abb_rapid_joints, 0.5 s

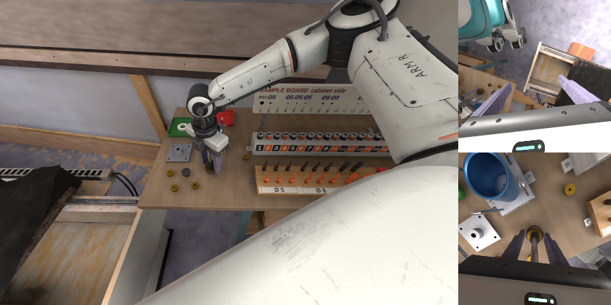R joints 107 25 -123 99 -77 63 131, 455 -119 36, 0 0 -100, -91 -43 0, 52. L joints -8 125 41 112 -46 101 -138, 318 305 345, 0 0 -100, 0 100 0, 128. Torso joints 345. Base. Head -26 50. Camera 139 -34 490, 57 -29 -77, -45 -90 0
T_ROB_R: MoveAbsJ [107.3,25.2,-122.8,99.1,-77.2,63.5,131.2], vmax, fine, tool0;
T_ROB_R: g_MoveTo 52.2;
T_ROB_L: MoveAbsJ [-7.6,124.8,40.6,112.0,-45.8,100.7,-138.4], vmax, fine, tool0;
T_ROB_L: g_MoveTo 128.0;
Set_torso [345.5];
Set_base [0.0,0.0,0.0];
Set_head [-26.5,50.1];

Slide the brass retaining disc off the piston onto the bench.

T_ROB_R: MoveAbsJ [107.3,25.2,-122.8,99.3,-77.3,63.4,131.4], vmax, fine, tool0;
T_ROB_R: g_MoveTo 12.8;
Set_base [0.1,0.0,0.0];
